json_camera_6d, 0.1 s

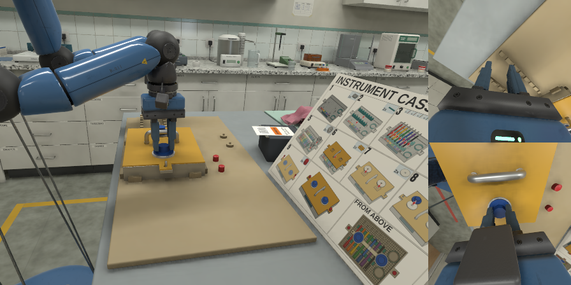R -124 4 706, -5 92 38, 94 -8 32, 27. L -210 -144 1080, -5 92 38, 75 29 -60, 35. Base. Camera 355, 6 -92 -38
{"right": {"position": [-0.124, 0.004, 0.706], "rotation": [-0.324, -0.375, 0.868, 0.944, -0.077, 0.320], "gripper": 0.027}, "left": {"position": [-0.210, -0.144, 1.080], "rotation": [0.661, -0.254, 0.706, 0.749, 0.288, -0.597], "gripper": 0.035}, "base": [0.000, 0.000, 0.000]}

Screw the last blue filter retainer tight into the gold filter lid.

{"right": {"position": [-0.124, 0.005, 0.707], "rotation": [0.148, -0.367, 0.918, 0.988, 0.105, -0.118], "gripper": 0.000}, "left": {"position": [-0.210, -0.144, 1.080], "rotation": [0.661, -0.254, 0.706, 0.749, 0.288, -0.597], "gripper": 0.035}, "base": [0.000, 0.000, 0.000]}
